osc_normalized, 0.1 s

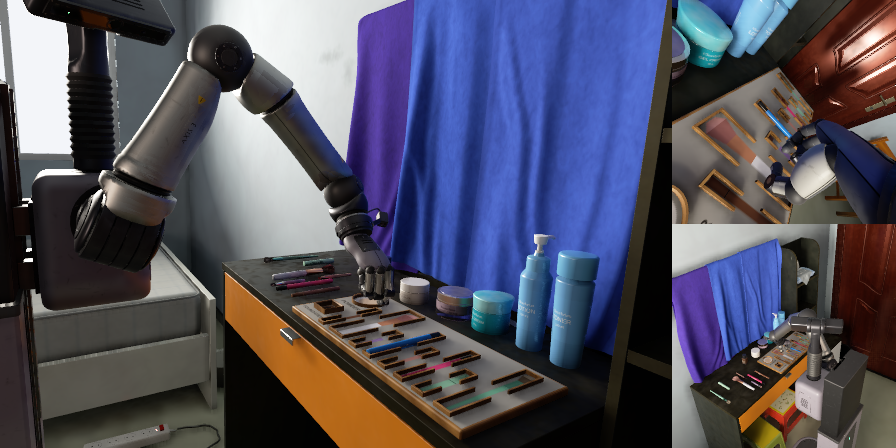R 434 -273 802, 0 0 -100, -7 -100 0, 8, tips 15 25 91, 15 55 91, 5 36 62, -9 33 55. Base. Camera 6 -849 1061, 51 84 -18, 86 -51 3

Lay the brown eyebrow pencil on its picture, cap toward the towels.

[0.004, 0.176, 0.001, 0.000, 0.000, 0.000, 0.78, 0.000, 0.000, 0.000, 0.000, 0.000, 0.000, 0.000, 0.000, 0.000, 0.000, 0.000, 0.000, 0.000, 0.000, 0.000]
